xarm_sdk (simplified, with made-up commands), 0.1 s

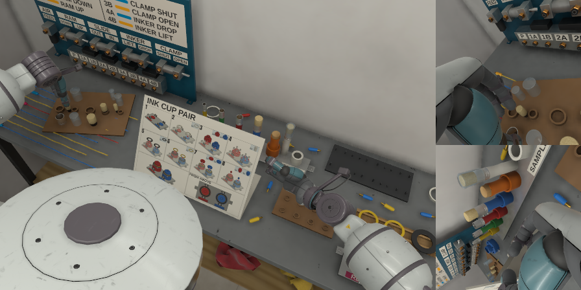R 630 4 190, -2 97 26, 45 24 -86, 11, tips 24 36 133, 26 80 136, 9 55 93. L 498 745 148, 1 -1 -100, -42 -91 0, 39, tips 21 -28 153, 34 -88 155, 9 -88 154. Base. Camera 40 -209 1059, 51 33 -80, 55 -84 1
right.set_servo_cartesian([630.3, 3.6, 190.3, -73.3, -25.9, -6.3])
right.set_gripper_position(82)
right.move_thumb(24.1, 35.6, 133.2)
right.move_index(26.1, 80.4, 135.5)
right.move_middle(8.5, 54.5, 92.5)
left.set_servo_cartesian([498.1, 745.4, 148.2, 179.9, -0.4, -24.9])
left.set_gripper_position(280)
left.move_thumb(21.4, -28.1, 152.9)
left.move_index(33.5, -87.7, 154.6)
left.move_middle(8.7, -87.6, 154.3)
base.move(0.0, 0.0, 0.0)

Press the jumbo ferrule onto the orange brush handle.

right.set_servo_cartesian([630.7, 4.0, 190.0, -73.4, -25.7, -6.3])
right.set_gripper_position(81)
right.move_thumb(24.1, 36.4, 133.2)
right.move_index(26.1, 80.3, 135.5)
right.move_middle(8.5, 54.6, 92.6)
left.set_servo_cartesian([470.4, 774.7, 126.5, 180.0, -0.1, -22.4])
left.move_thumb(21.6, -28.2, 153.0)
left.move_middle(8.6, -87.5, 154.4)
base.move(-0.1, 0.0, 0.0)
